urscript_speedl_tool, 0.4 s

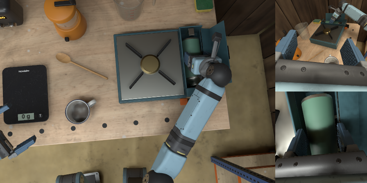R 220 951 238, -20 82 53, 98 19 9, 63. L -292 672 -5, 84 7 54, 48 37 -79, 94. Camera 1030, 1 99 12, 100 -1 0

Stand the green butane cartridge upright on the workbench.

speedl(in_tool([-0.010, 0.000, 0.017, 0.00, 0.00, 0.00]), a=5) # right
rq_move(111) # right
speedl(in_tool([0.000, 0.000, 0.000, 0.00, 0.00, 0.00]), a=5) # left
rq_move(0) # left
